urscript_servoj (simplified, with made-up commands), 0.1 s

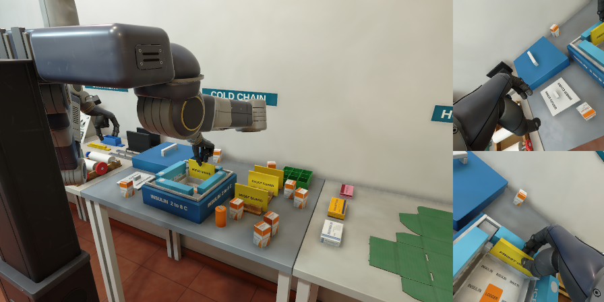R joints 5 76 -102 74 40 -67 87, 558 47 130, 2 1 -100, 100 -1 2, 3, tips 15 38 124, 23 56 125, 6 56 125, -10 43 56, -22 42 51. L joints 53 27 -8 119 32 -113 -24, 383 390 252, 0 0 -100, -100 0 0, 48, tips 15 -15 124, 23 -78 125, 6 -78 125, -10 -40 66, -21 -39 60. Torso joints 708. Base. Camera -312 -538 589, 82 44 -36, 47 -88 0
right: servoj([0.0833, 1.3246, -1.7795, 1.2980, 0.6902, -1.1728, 1.5147])
right: rq_move(248)
right: set_thumb([0.015, 0.038, 0.124])
right: set_index([0.023, 0.056, 0.125])
right: set_middle([0.006, 0.056, 0.125])
right: set_ring([-0.010, 0.043, 0.056])
right: set_little([-0.022, 0.042, 0.051])
left: servoj([0.9275, 0.4650, -0.1375, 2.0776, 0.5567, -1.9781, -0.4146])
left: rq_move(127)
left: set_thumb([0.015, -0.015, 0.124])
left: set_index([0.023, -0.078, 0.125])
left: set_middle([0.006, -0.078, 0.125])
left: set_ring([-0.010, -0.040, 0.066])
left: set_little([-0.021, -0.039, 0.060])
set_torso([0.708])
set_base([0.000, 0.000, 0.0000])

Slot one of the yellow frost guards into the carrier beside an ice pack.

right: servoj([0.0836, 1.3172, -1.7825, 1.2977, 0.6819, -1.1694, 1.5201])
right: rq_move(255)
right: set_thumb([0.016, 0.055, 0.117])
right: set_index([0.022, 0.048, 0.122])
right: set_middle([0.006, 0.048, 0.121])
right: set_little([-0.021, 0.042, 0.051])
left: set_thumb([0.015, -0.014, 0.124])
left: set_index([0.023, -0.079, 0.125])
left: set_middle([0.007, -0.078, 0.125])
left: set_ring([-0.010, -0.040, 0.067])
left: set_little([-0.021, -0.039, 0.059])
